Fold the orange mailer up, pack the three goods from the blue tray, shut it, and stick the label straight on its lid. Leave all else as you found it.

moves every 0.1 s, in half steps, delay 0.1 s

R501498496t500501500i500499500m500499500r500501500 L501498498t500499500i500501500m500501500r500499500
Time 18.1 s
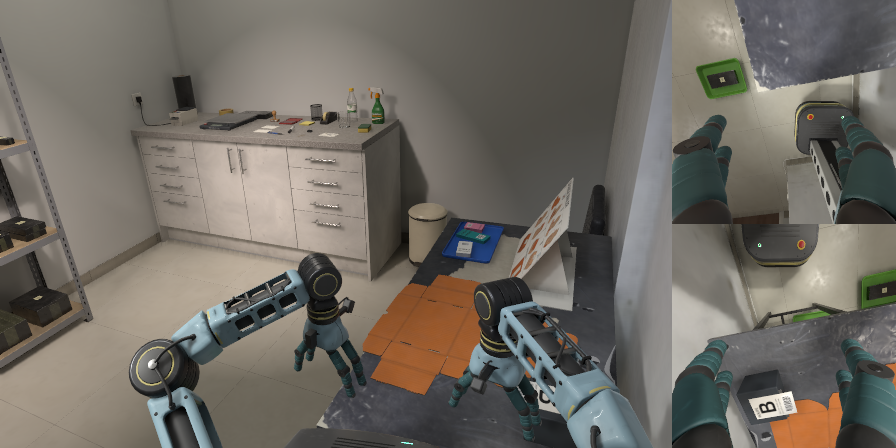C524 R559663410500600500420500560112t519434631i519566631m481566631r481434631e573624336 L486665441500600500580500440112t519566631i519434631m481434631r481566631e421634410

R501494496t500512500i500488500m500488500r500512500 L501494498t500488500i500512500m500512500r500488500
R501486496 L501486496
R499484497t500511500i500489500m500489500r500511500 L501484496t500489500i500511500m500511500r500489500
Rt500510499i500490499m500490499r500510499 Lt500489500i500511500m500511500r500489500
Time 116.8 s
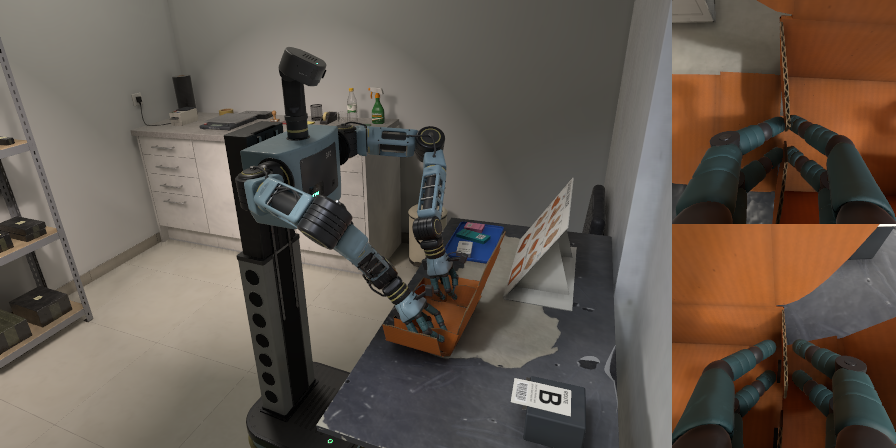C524 R553700510554579471454499411016t519484631i519516631m481516631r481483631e486603486 L572704564528595486455500411000t519509631i519495628m481493628r481507631e567607633

R503492503527508546500e497494497
Re500500500
hold
R499498502503500505500
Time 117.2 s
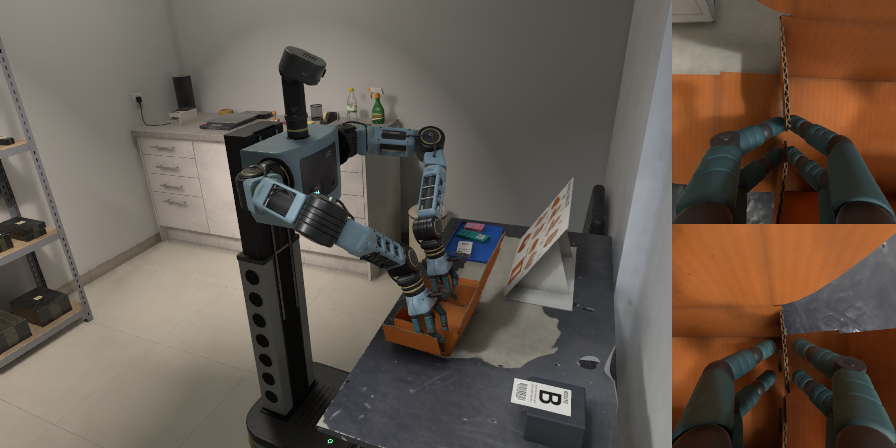C524 R553700510536591479451500413016t519484631i519516631m481516631r481483631e486602485 L572704564528595486455500411000t519509631i519495628m481493628r481507631e567606633

R497498501
hold
hold
Rt500504501i500494500m500495500r500505500
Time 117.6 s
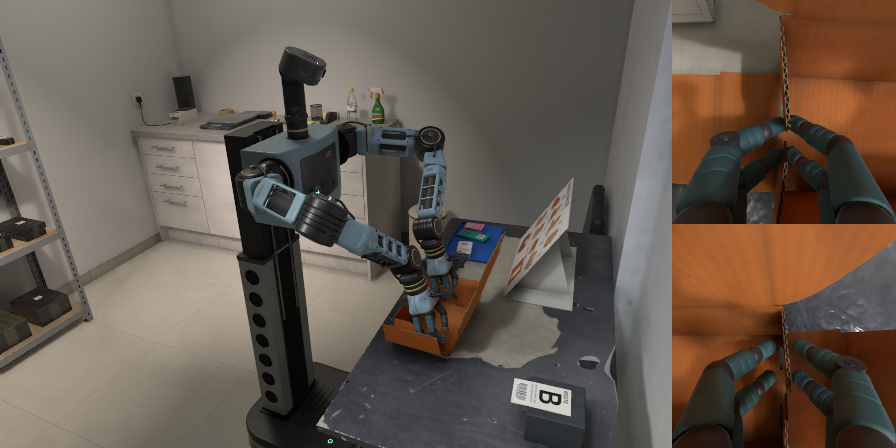C524 R553699510535592480451499413016t519484631i519516631m481516631r481483631e486602485 L572704564528595486455500411000t519509631i519495628m481493628r481507631e567606633

hold
Rt500504500i500494500r500505500
Rt500506500i500494500m500495500r500505500
Rt500506500i500494500m500495500r500505500
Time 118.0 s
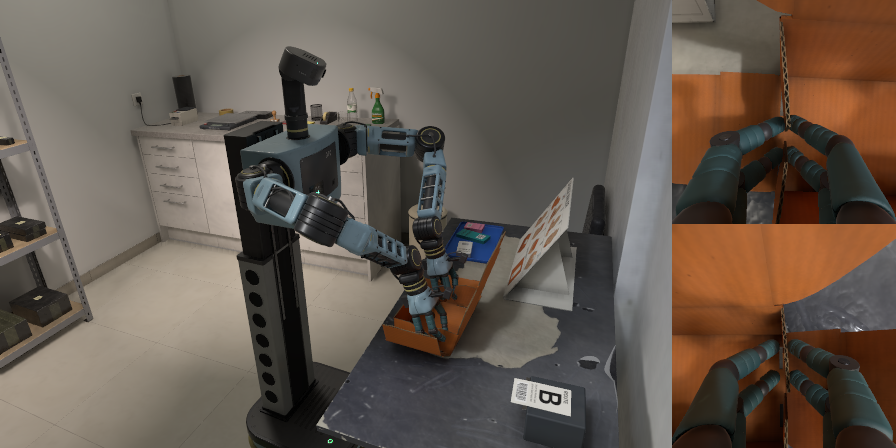C524 R553699510535592480451499413004t519489631i519510632m481511631r481489631e486602485 L572704564528595486455500411000t519509631i519495628m481493628r481507631e567606633

Rt500505500i500494500m500495500r500505500
Rt500501499i500499499m500495500r500505500
Rt500508497i500489495m500491496r500509496
Rt500520488i500471481m500474483r500526483
Rt500530480i500459465m500461467r500539467
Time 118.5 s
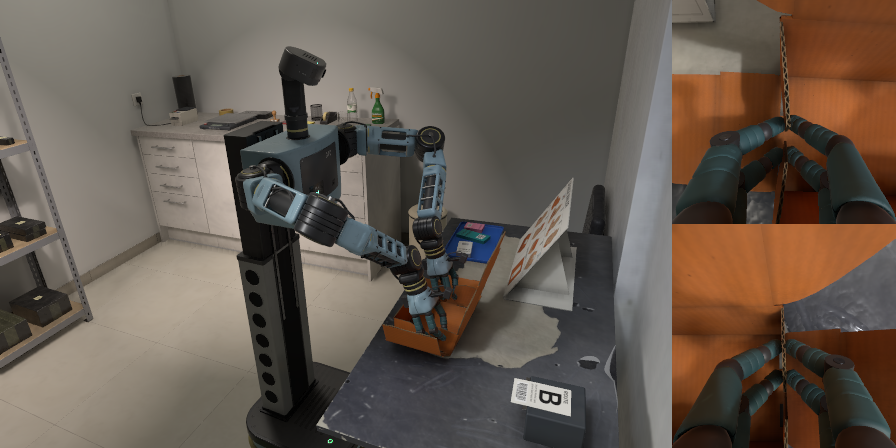C524 R553700510535592480451499413000t519494631i519506631m481507631r481494631e486602485 L572704564528595486455500411000t519509631i519495628m481493628r481507631e567606633

Rt500531477i500457460m500459463r500541463
Rt500530478r500540464
Ri500458461
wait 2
Lt500516499i500490500r500495496
Lt500514498i500492499r500493495
Lt500512496i500492498r500492495
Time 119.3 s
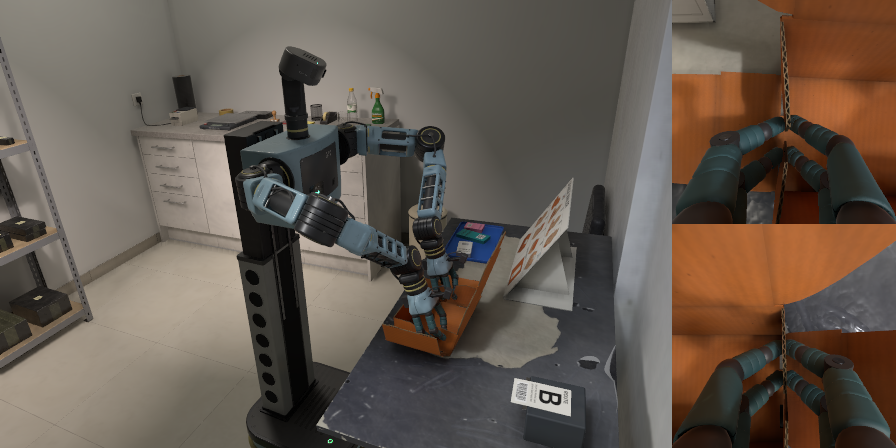C524 R553700510534592480451499413000t519494630i519506631m481506630r481494630e486602485 L572704564528595486455500411006t519515631i519493627m481494628r481509631e567607633

Lt500506500i500488501r500487493
Lt500501502i500493502r500483492
Lt500498503
hold
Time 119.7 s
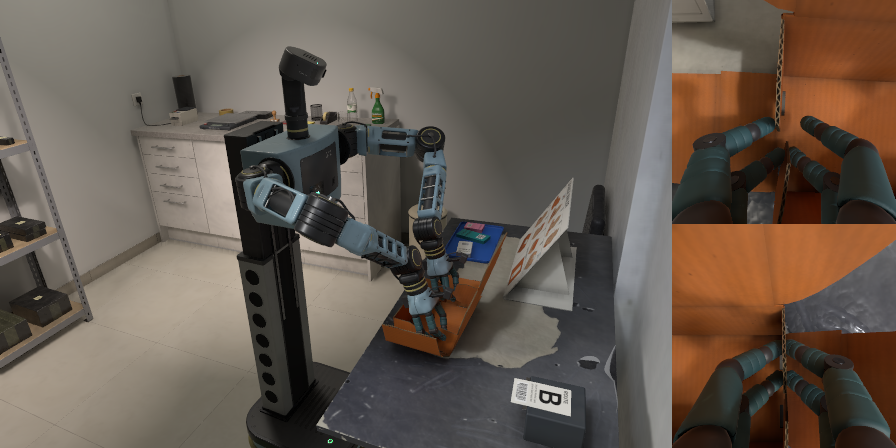C524 R553700510534592480451499413000t519494630i519506631m481506630r481494630e486602485 L572704564528595486455500411026t519524631i519482628m481495628r481509630e567607633

hold
hold
hold
R495504503496500492500
R492506506492500485500e488526492
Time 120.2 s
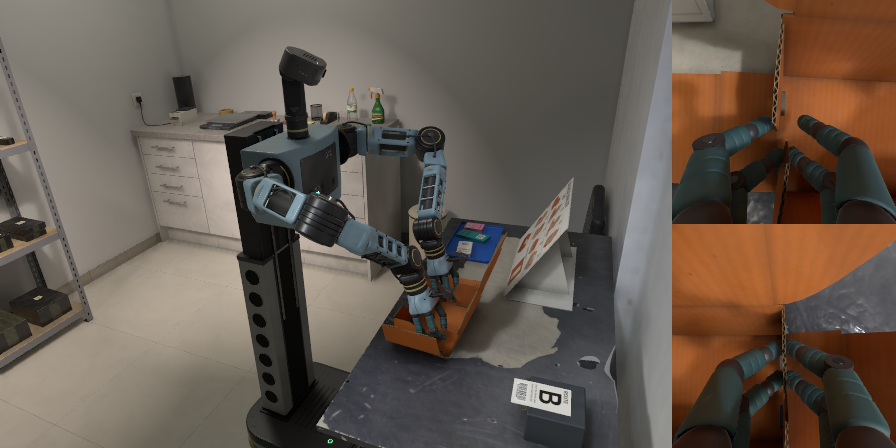C524 R553700510534592480451499413000t519494630i519506631m481506630r481494630e486602485 L572704564528595486455500411024t519521632i519481629m481495628r481509630e567607633

R487510507490500480500e483534488
R487510507488500477500e484540491
R487512507488500479500
R489512507490500480500
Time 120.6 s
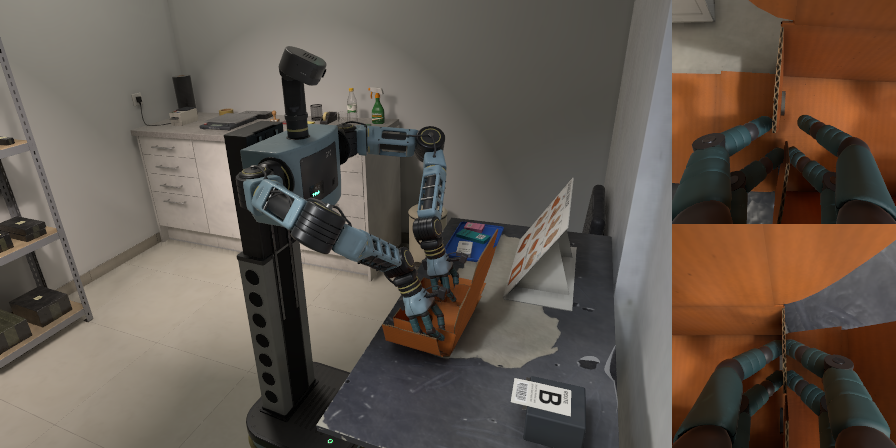C524 R552701511543587475451499413000t519494630i519506631m481506630r481495630e483607483 L572704564528595486455500411024t519521632i519481629m481495628r481509630e567607633

R492508506492500485500
hold
hold
Rt500529479
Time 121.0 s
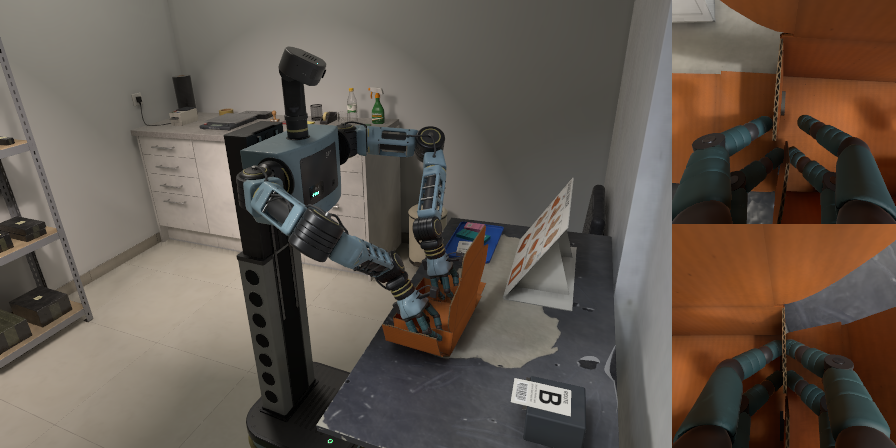C524 R551702511550582471451499413000t519494630i519506631m481506630r481494630e483610483 L572704564528595486455500411024t519521632i519481629m481495628r481509630e567607633

hold
hold
Lt499484498i500511499r500492498
Li500512498r500489497
Li500513498r500487497
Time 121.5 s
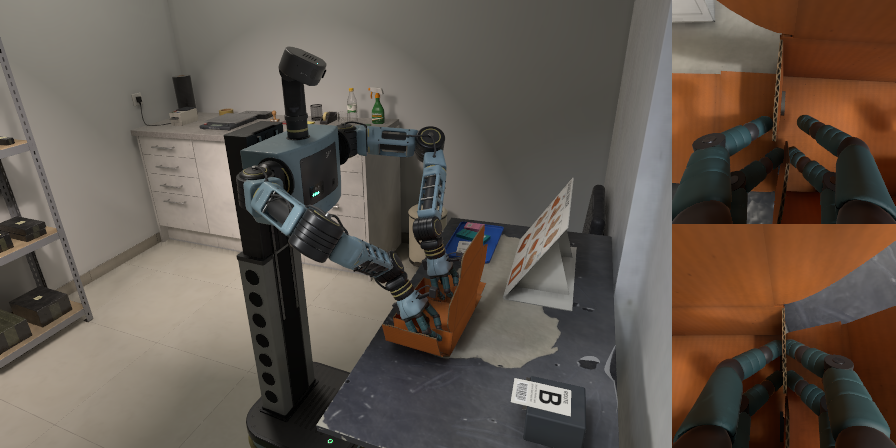C524 R551702511550582471451499413000t519494630i519506631m481506630r481494630e483610483 L572704564528595486455500411006t519510631i519488628m481495628r481509631e567607633

Li500513496r500486495
Li500513496r500484493
Lt501496499i500513495r500482491
Lt501493498
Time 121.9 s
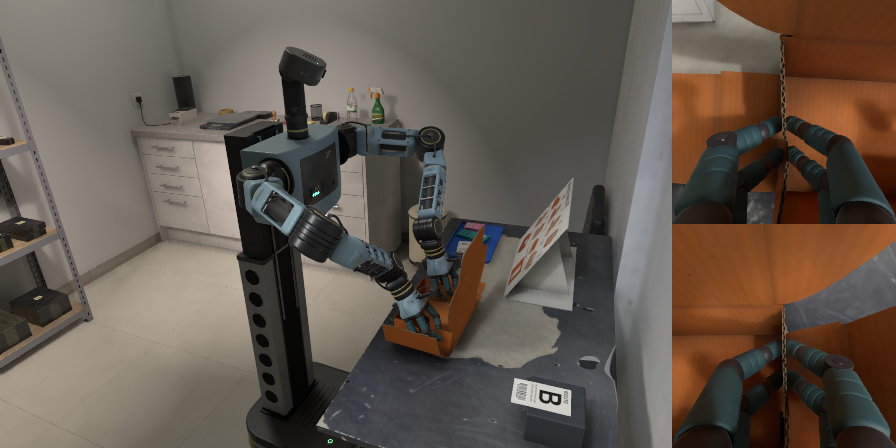C524 R551702511550582471451499413000t519494630i519506631m481506630r481494630e483610483 L572704564528595486455500411000t518508631i519493628m481494628r481508631e567607633

hold
hold
hold
Rt500516491i500474484m500476485r500524485 Lt499495497r500495496
Rt500499500i500499500m500499500r500499500 Lt499493495r500493495
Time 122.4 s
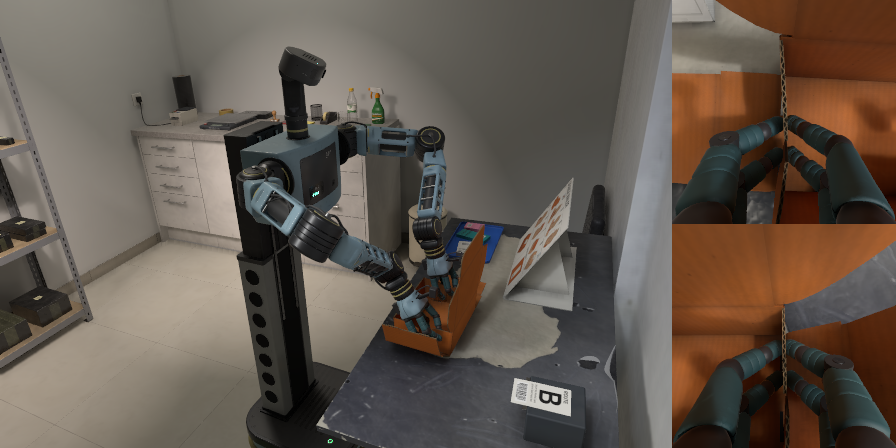C524 R551702511550582471451499413000t519494630i519506631m481507630r481494630e483610483 L572704564528595486455500411000t519508631i519494628m481494628r481508631e567607633

Rt500498500i500502500m500502500r500498500 Lt499491494r500492495
Rt500496500i500504500m500504500r500496500 Lt499489493r500487493
R500502500t500490500i500511499m500511500r500490500 Lt500487493m500511494r500483491
Rt500477500i500524499m500524500r500477500 Lt500485493
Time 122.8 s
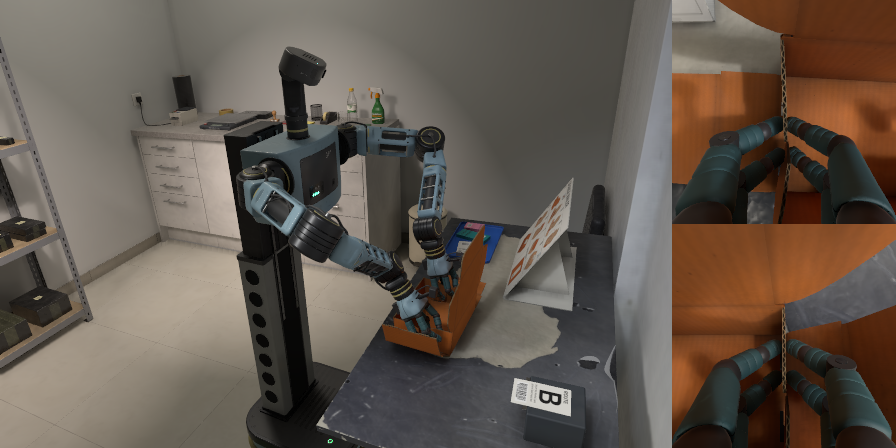C524 R551702512550582471451499413006t519489630i519511631m481511631r481489631e483610483 L572704564528595486455500411000t518507629i519493628m481495628r481509630e567607633

Rt500482500i500519499m500518500r500481500
Rt500489500i500512500r500488500
hold
Rm500503500
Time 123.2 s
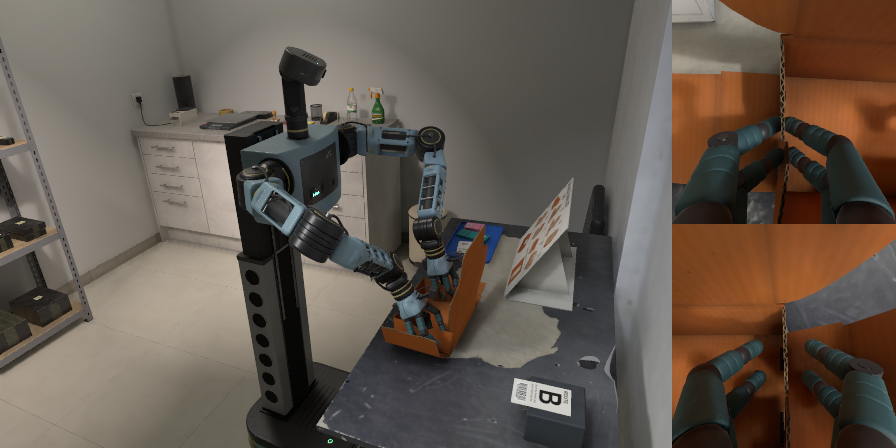C524 R551702512550582471451499413042t519471631i519529631m481528631r481472631e483610483 L572704564528595486455500411000t518505629i519492629m481495628r481509630e567607633

hold
Rm500503501
R494480505
R487444508
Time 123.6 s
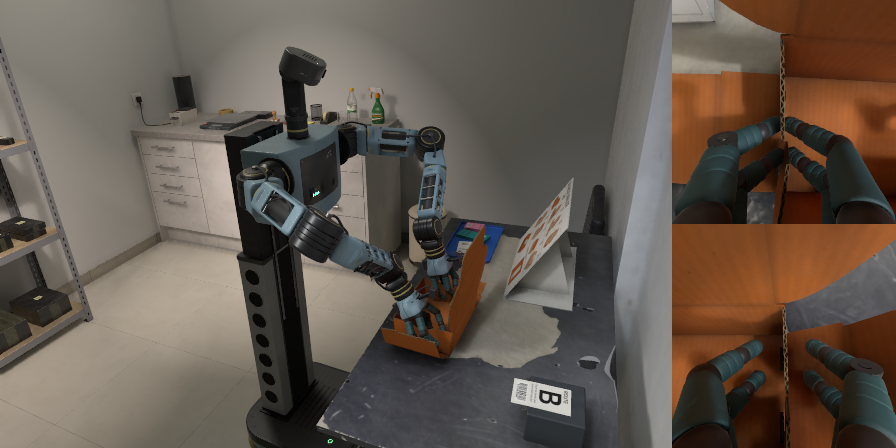C524 R551701512550582471451499413042t519471631i519529631m481530631r481472631e483610483 L572704564528595486455500411000t518505629i519492629m481495628r481509630e567607633

R479410514m500501500
R474390517m500499500
R468390507510498503500e452434472
R461400490524494510500e422430463
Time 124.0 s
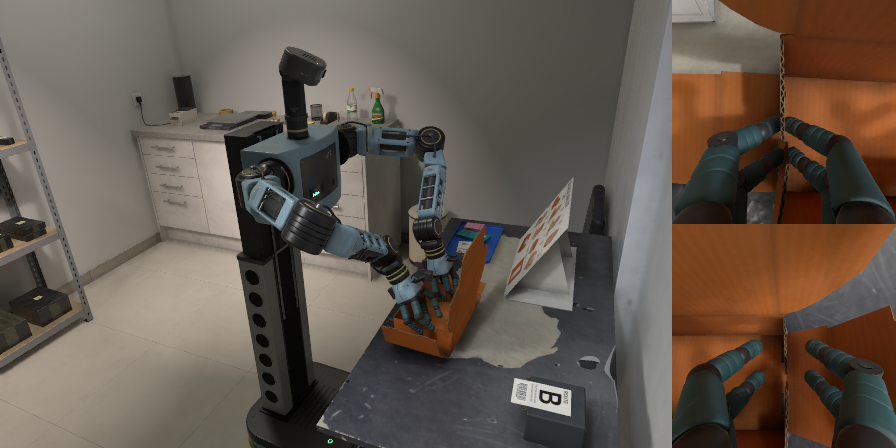C524 R546684514550583473451501413042t519471631i519529631m481530631r481472631e478601480 L572704564528595486455500411000t518505629i519492629m481495628r481509629e567607633

R452416466545490518500e375450450
R441432446561486525500e345476452
R437444432575484530500e339500460
R438450424581482530500
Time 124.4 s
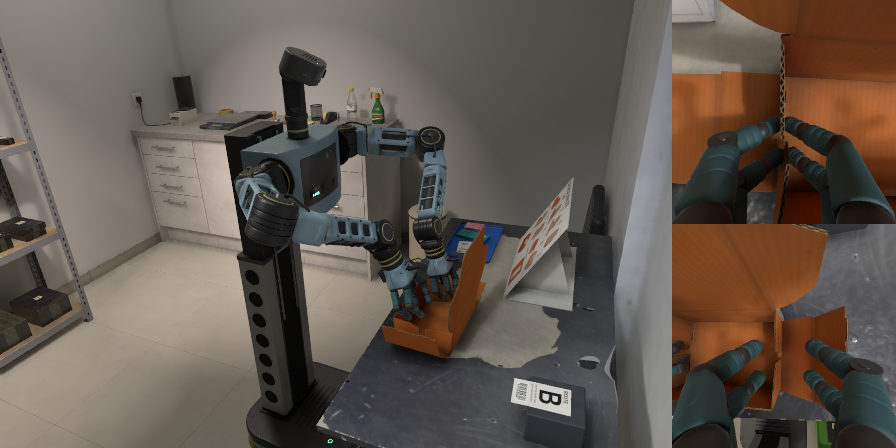C524 R536674506537593505456523413042t519471631i519529631m481529631r481472631e455595472 L572704564528595486455500411000t518505629i519492629m481495628r481509629e568607633

R440468418582482519500
R439500407573484506500
R437538394564488491500
R434570383552494481500 L499502502
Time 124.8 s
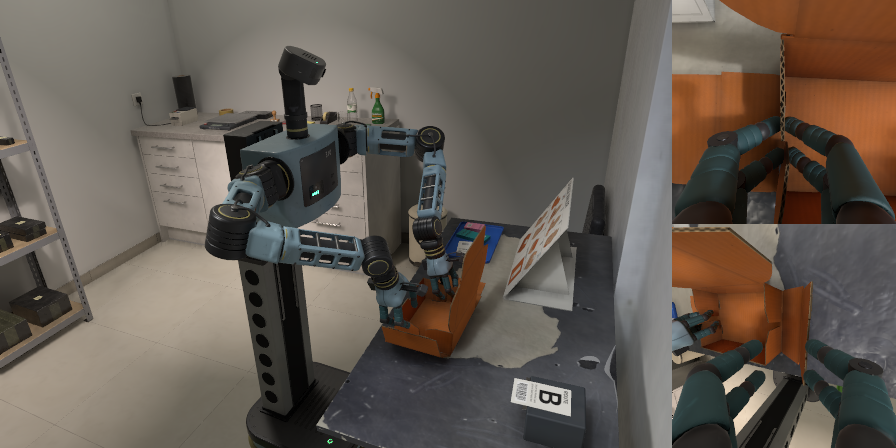C524 R528673494530586542461551424042t519471631i519529631m481529631r481471631e439600471 L572704564528595486455500411000t518505629i519492629m481495628r481509629e567606633

R444572399538498480500
R464550434519500485500
R484522472507500492500
hold
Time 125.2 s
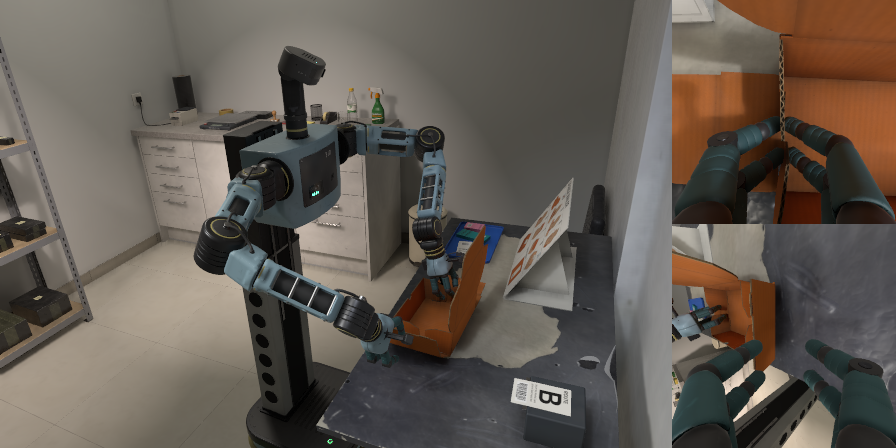C524 R520683480538574556467567433042t519471631i519529631m481529631r481471631e435606471 L572704564528595486455500411000t518505629i519492629m481495628r481509629e567606633

hold
hold
R511548518518496489500
R523592539534494477500
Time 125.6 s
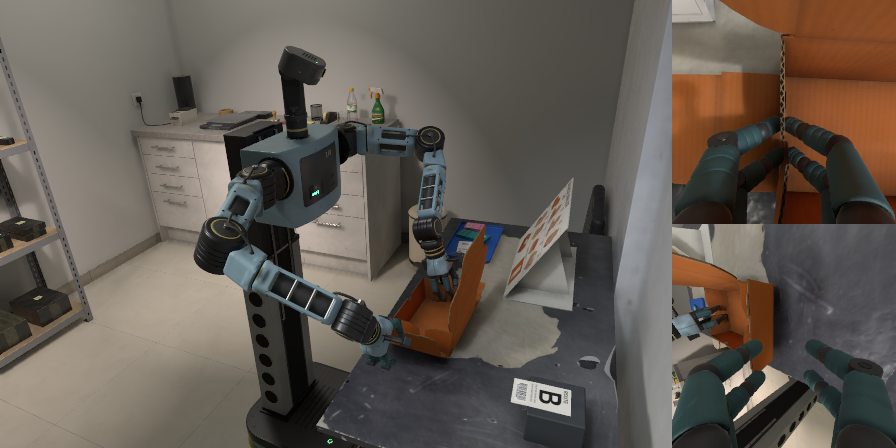C524 R521686482539571559470570436042t519471631i519529631m481529631r481471631e436607471 L572704564528595486455500411000t518505629i519492629m481495628r481509629e567606633

R541606571544494472500
R550586595540498473500e574582517
R552550608529500482500
R551522606
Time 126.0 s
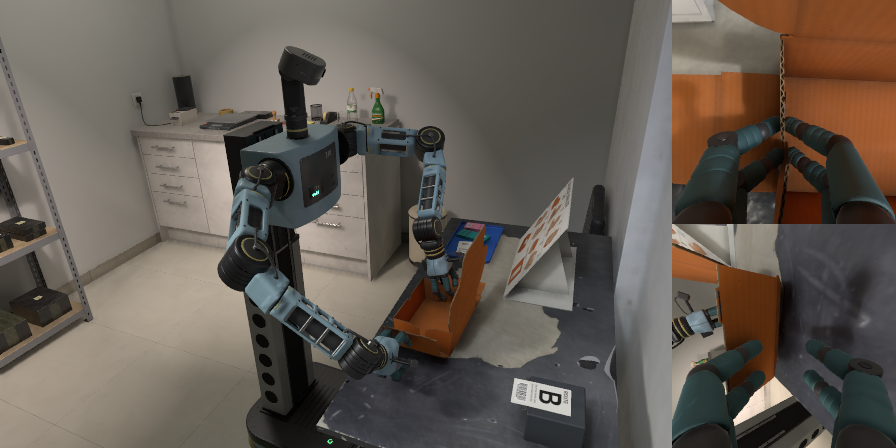C524 R529699496545551573481586452042t519471631i519529631m481529631r481471631e448620473 L572704564528595486455500411000t518505629i519492629m481495628r481509629e567607633

R547492597502500501500
R546472586489502509500
R543460583471502518500
R544458581456504526500
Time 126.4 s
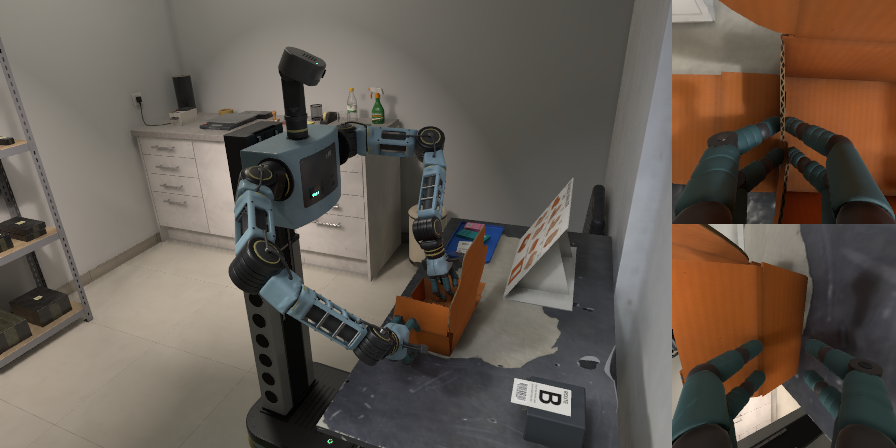C524 R536696509544556571478583448042t519471631i519529631m481529631r481472631e452618473 L572704564528595486455500411000t518505629i519492629m481495628r481509629e567607633

R541468571447504529500
R538482560442506530500r500497501e605392518 Le500502500
R533502542439506527500r500496501e622390538
R530512526435508520500r500497501e630392560
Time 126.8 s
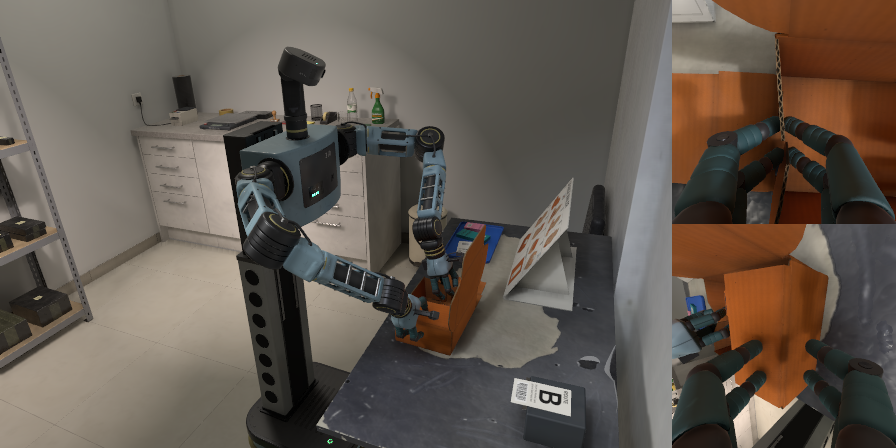C524 R543694519532583546463555425042t519471631i519529631m481529631r481471631e466601474 L572704564528595486455500411000t518505629i519492629m481494628r481508629e567607633

R524520512433510513500e629398578
R520524502432510504500r500498501e613424581
R518526497435512494500r500499501e586468567
R521526494436514482500r500500501e552524535
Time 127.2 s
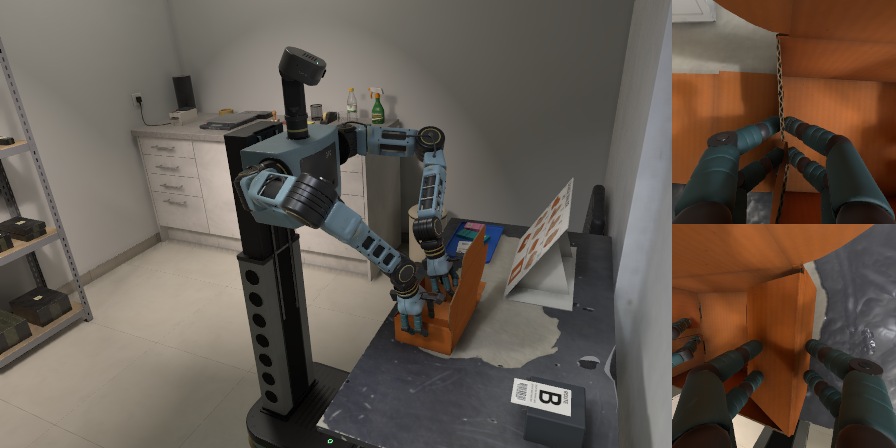C524 R545697519530594515458528414042t519471631i519529631m481529631r481468631e484588486 L573704564528595486455500411000t518505629i519492629m481494628r481508629e567607633

R525524493439516473500e526566510
R530520491440516464500r500503500e513594498
R533518489441518461500e515606507
R531516489445516462500i500499500r500504500e516606516
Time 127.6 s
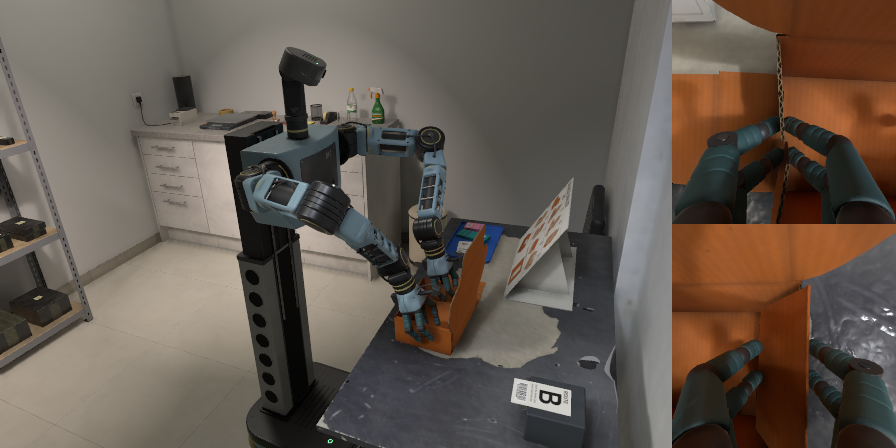C524 R550701517546586478452503412043t519471631i519530631m481530631r481469632e488600487 L572704564528595486455500411000t518505629i519492629m481494628r481508629e567607633

R521512492461512471500e512582516
R510506495478508483500r500504499e505548510
hold
Rm500498499
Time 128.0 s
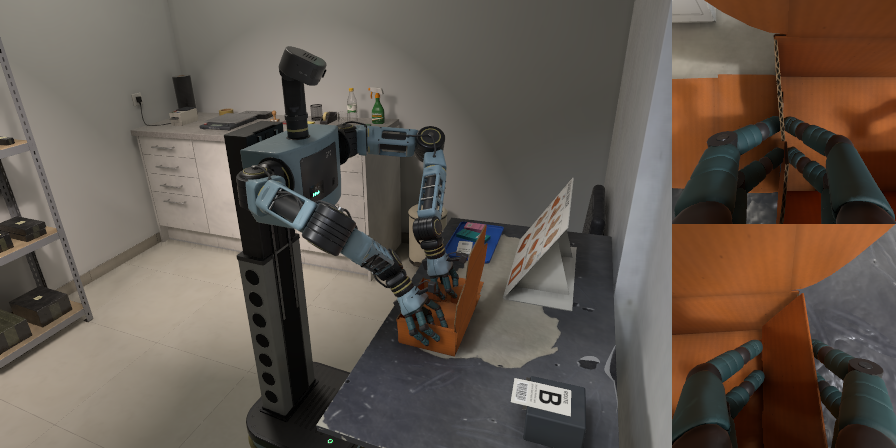C524 R553702516553577465449497414042t519471631i519529631m481530631r481471631e489609489 L572704564528595486455500411000t518505629i519492629m481494628r481508629e567606633

hold
Rm500498499
Rt500505500i500495500m500499500r500501500
R495502496m500500501
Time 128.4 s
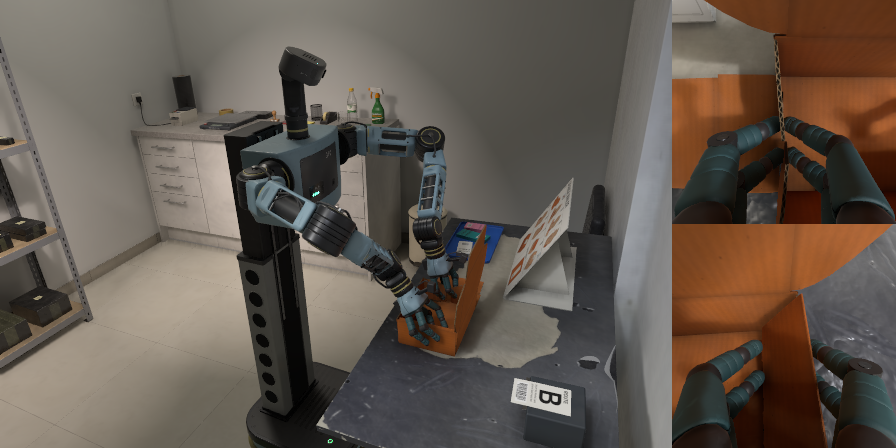C524 R553702516553577465448497414038t519473631i519528631m481530631r481471631e489610489 L572704564528595486455500411000t518505629i519492629m481494628r481508629e567607633

R494502494i500495500
R492502491499500497500t500505500i500501500r500501500
R492500491i500501500
R492500491t500504501r500501500
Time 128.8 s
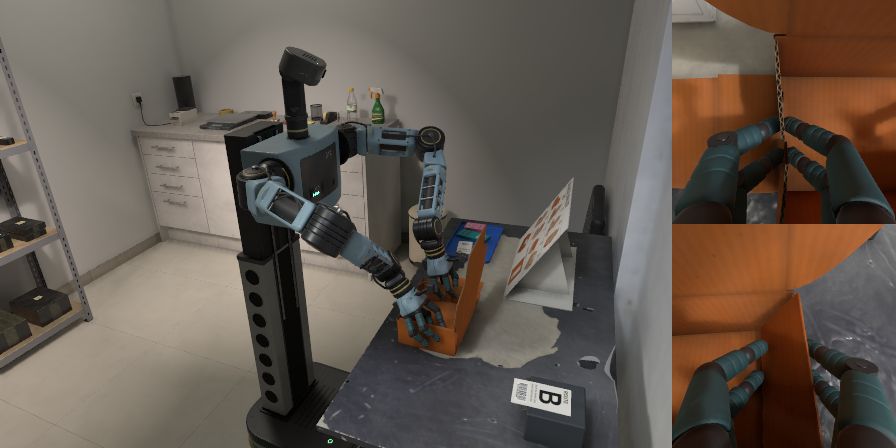C524 R552702515554577465448497414032t519479631i519527631m481530632r481469632e488610488 L572704564528595486455500411000t518505629i519492629m481494628r481508629e567607633

R492500491499500497500t500504500m500500499
R492500493t500505500r500501499
R492500493t500506500
R492500493498500499500t500501500i500499500m500499500
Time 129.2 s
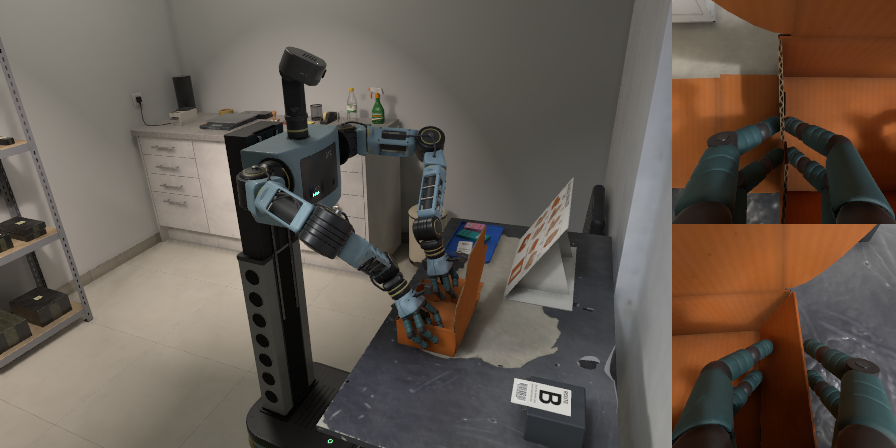C524 R551702514555576464448497414028t519483631i519527631m481530631r481468631e487610487 L572704564528595486455500411000t518505629i519492629m481494628r481508629e567606633

R492500491t500505498i500490497m500490498r500511498
R492500491498500499500
R494500492t500506498i500491498
Rt500505498i500493499m500494499r500508499
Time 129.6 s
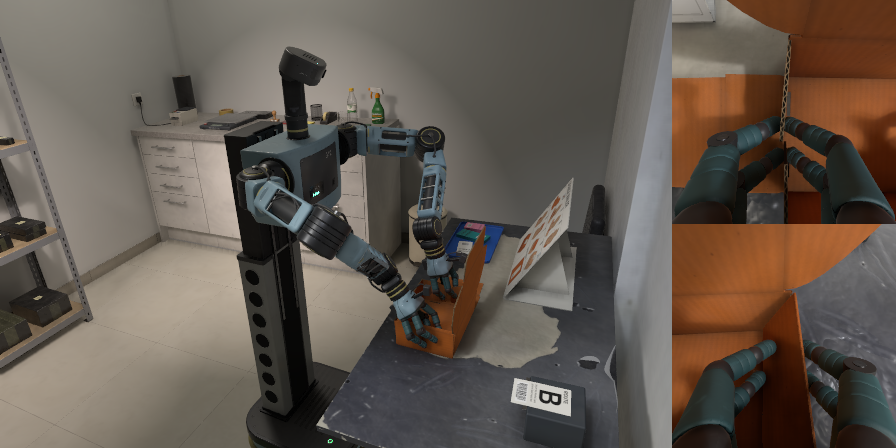C524 R550703512555575464448496414019t519485630i519521630m481522630r481473630e486610486 L572704564528595486455500411000t518505629i519492629m481494628r481508629e567607633

Rt500506498i500493498m500494499r500509498
Rt500506498i500492498m500494499r500509498
Rt500507498i500491498m500493499r500510498
Ri500490497m500492498r500511498
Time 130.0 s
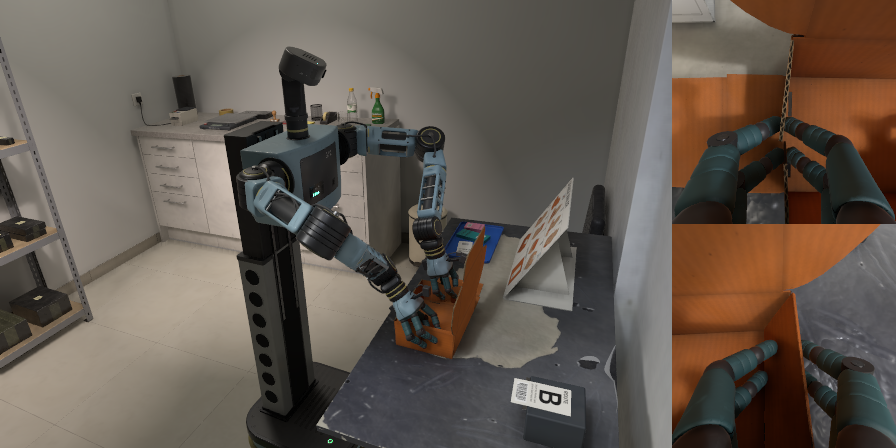C524 R550703512555575464448496414017t519487630i519519630m481521630r481475630e486610486 L572704564528595486455500411000t518505629i519492629m481494628r481508629e567607633

Rt500508497i500488496m500490497r500511497
Rt500508497i500487496m500489497r500512497
Rt500509497i500486495m500488496r500512497
Rt500509496i500485494m500487495r500513496
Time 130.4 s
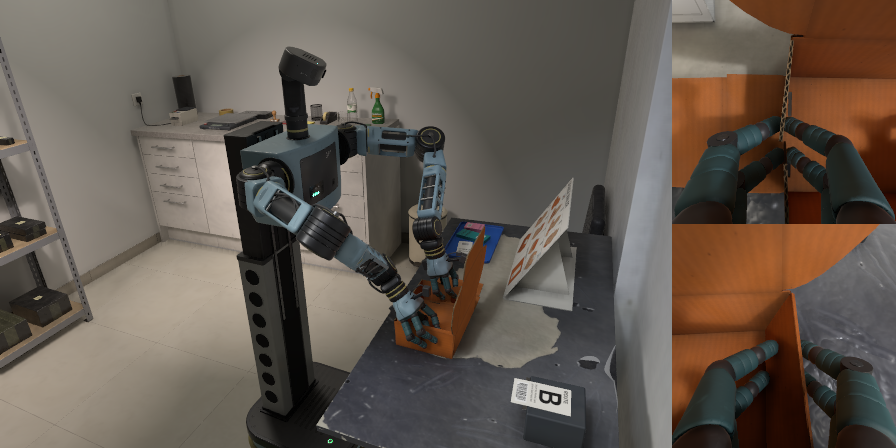C524 R550703512555575464448496414015t519488630i519518630m481520630r481477630e486610486 L572704564528595486455500411000t518505629i519492629m481494628r481508629e567607633

Rt500510496i500484494m500486495r500513496
Rt500511495i500483493m500485494r500514495
Ri500482493m500484494r500515495
Rt500512494i500481492m500483493r500516494
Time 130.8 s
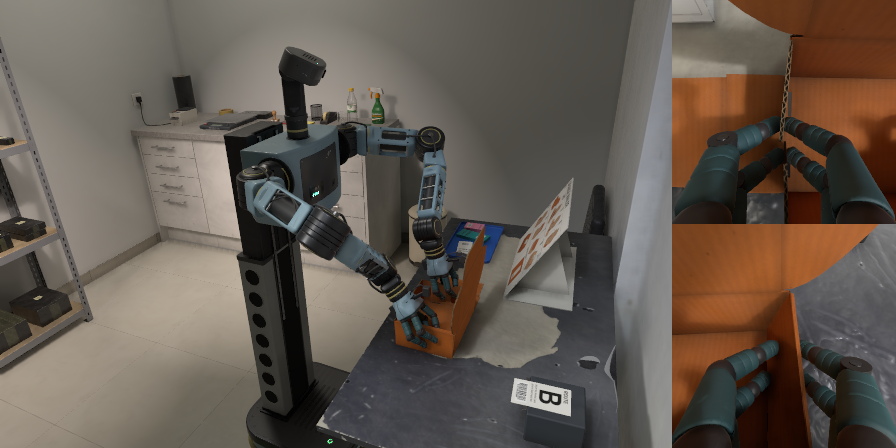C524 R550703512555575464449496414013t519488630i519517629m481518629r481479630e486610486 L572704564528595486455500411000t518505629i519492629m481494628r481508629e567607633

Rt500513494i500480492m500482493r500516494
Ri500480491m500481492r500517494
Rt500514494i500479491m500481492r500517494
Rt500515493i500478490m500480491r500518493
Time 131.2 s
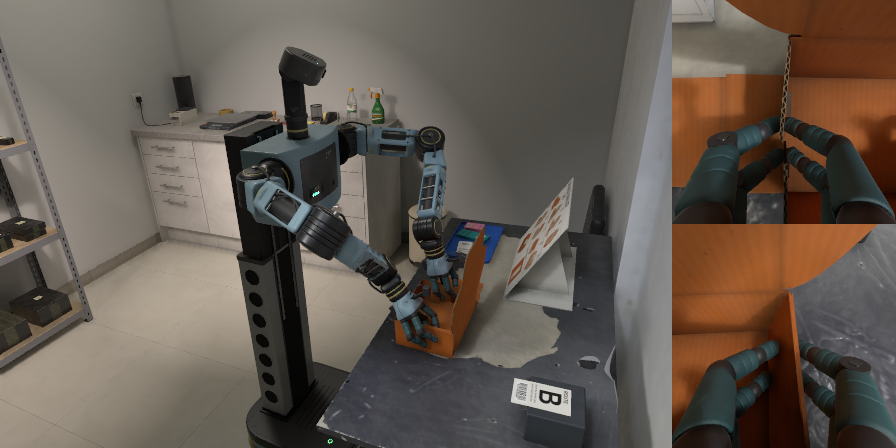C524 R550703512555575464449496414011t518489629i519516629m481517629r481481629e486610486 L572704564528595486455500411000t518505629i519492629m481494628r481508629e567607633

Ri500477489m500479490
Rt500516492i500477488m500478490r500519492
Rt500517491i500476487m500478489r500520491
Rt500518491i500476487m500477489r500521491
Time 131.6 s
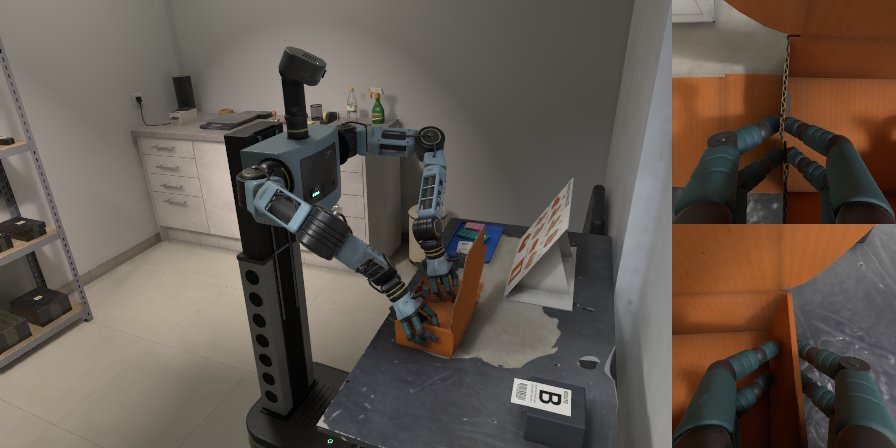C524 R550703512555575464449496414010t518489629i519515628m481516628r481482629e486610486 L572704564528595486455500411000t518505629i519492629m481494628r481508629e567607633

Rt500518490i500475487m500477488
Rt500519490i500474486m500476488r500522490
Rm500475487
Rt501520489i500473485m500474486r500523489
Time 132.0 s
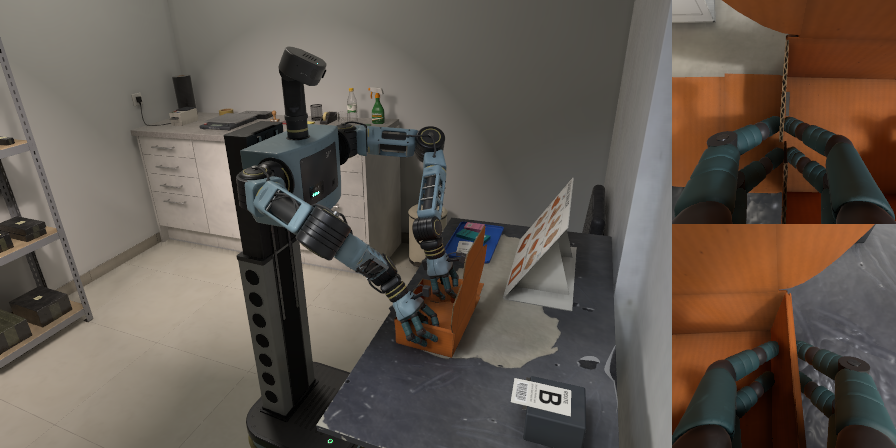C524 R550703512555575464449496414009t518489629i519514628m481515628r481484629e486610486 L572704564528595486455500411000t518505629i519491629m481494628r481508629e567607633

Rt501521488i500472484m500474485r500523488
Rt501522488m500473485r500524488
R499498502501502498500t500522487i500471483m500472484r500525487
Rt500518491i500477488m500478489r500520491
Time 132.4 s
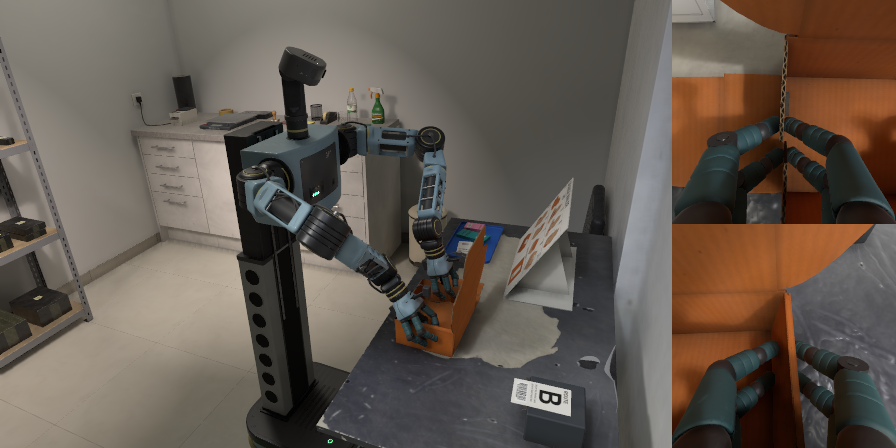C524 R550703512555575464449496414008t518489629i519513628m481514628r481484629e486610486 L572704564528595486455500411000t518505629i519491629m481494628r481508629e567607633

R501500504502500501500t500506498i500492497m500492497r500507498
R501500504502496501500t500499500i500501500m500501500r500498500
R503500505503496503500t500497500i500503500m500503500r500497500
R503502505503496503500t500495500i500504500m500504500r500495500
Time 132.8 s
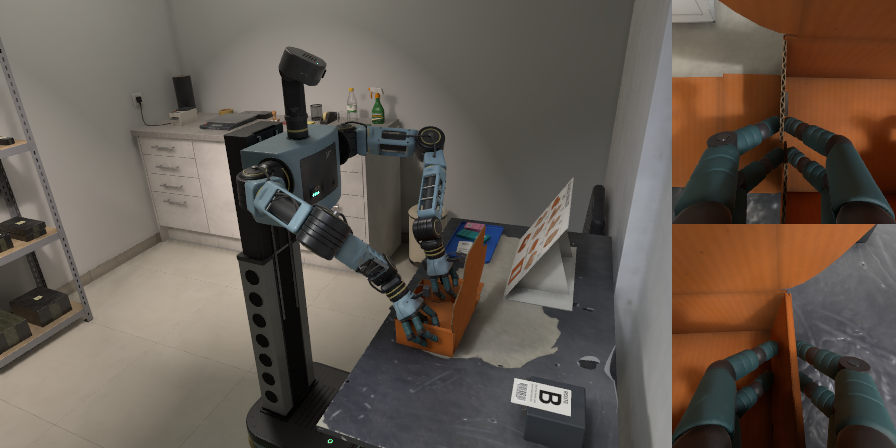C524 R550703512555576465450496414014t518487630i519517629m481517628r481481630e486610486 L572704564528595486455500411000t518505629i519491629m481494628r481508629e567607633

R503506503506496508500t501490500i500507501m500507501r500494500
R504508501507498513500t501491501i500508502m500509502r500493501
R504512499510498516500i500509502m500509502r500493501
R505512497509500518500t500497501i500503502m500503502
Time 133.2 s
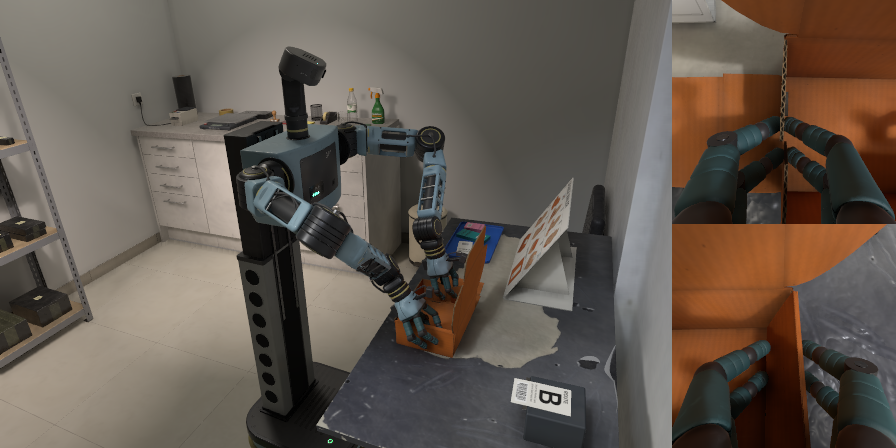C524 R551704513551580469451497413031t519477630i519525630m481526630r481473630e487609486 L572704564528595486455500411000t518505629i519491629m481494628r481508629e567607633

R505514497509500518500i500500501m500499501r500497501e498506499
R505514497509500518500i500498500e501510503
R503510499507500513500m500498500r500500501e498508499
Rt500501500i500497499m500498500r500501500e498506499
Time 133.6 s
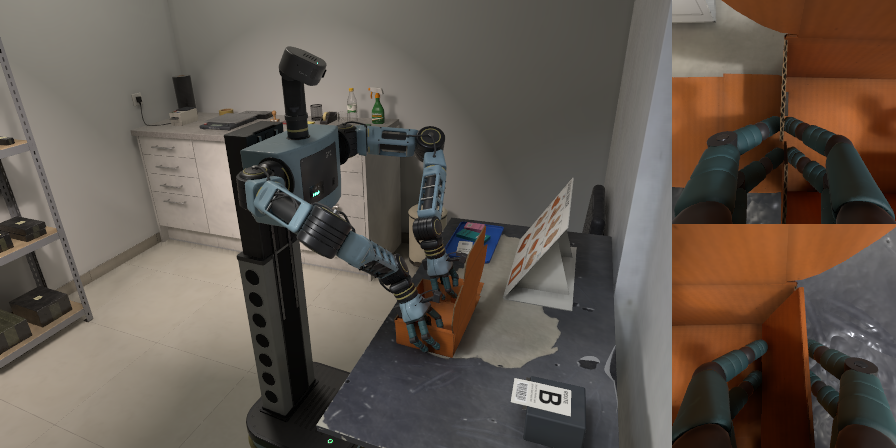C524 R552706513543586473452497412033t519476631i519525631m481525631r481470631e487609486 L572704564528595486455500411000t518505629i519491629m481494628r481508629e567606633

Rt500506499i500491498m500492498r500509498
hold
Rt500506499i500492498m500493498r500509498
Rt500506498i500492498m500493498r500509498
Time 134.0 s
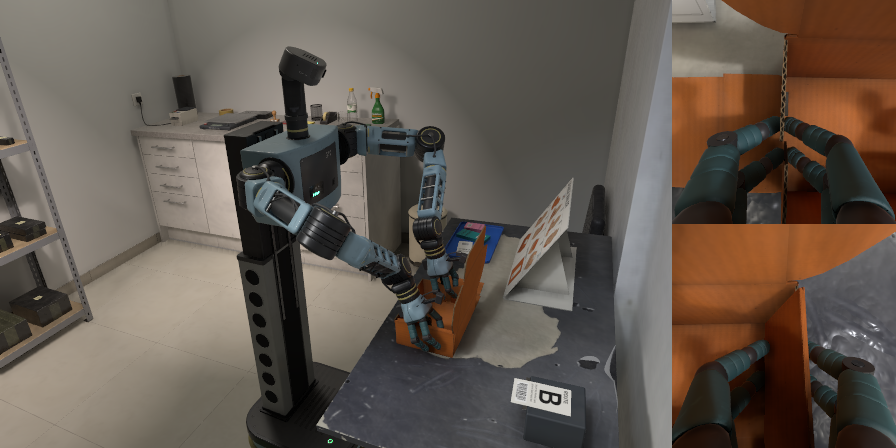C524 R552707512542587473452497413024t519480630i519520630m481520630r481474630e486610486 L572704564528595486455500411000t518505629i519491629m481494628r481508629e567606633

Ri500491497m500492498r500509498
R498500499t500505498i500490497m500491497r500509498
Rt500505499i500489497m500490497r500510498
R497498497t500505499i500489497m500490497r500511498
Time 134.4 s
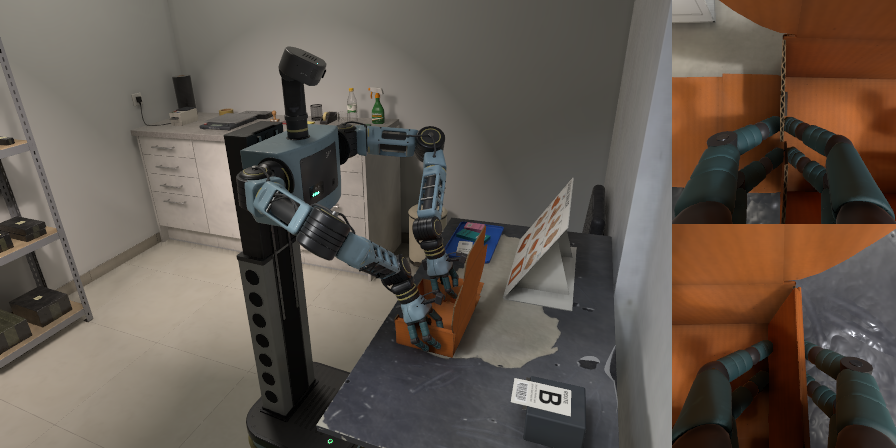C524 R551707512542587473452497413019t519483629i519517630m481518629r481477630e486610486 L572704564528595486455500411000t518505629i519491629m481494628r481508629e567606633

R497498497t500506499i500488496m500489497r500512497
R495498494t500506498i500488495m500489496r500512496
Rt500507498i500488495m500489496r500513496
R495500494t500508497i500487495m500488496r500513496
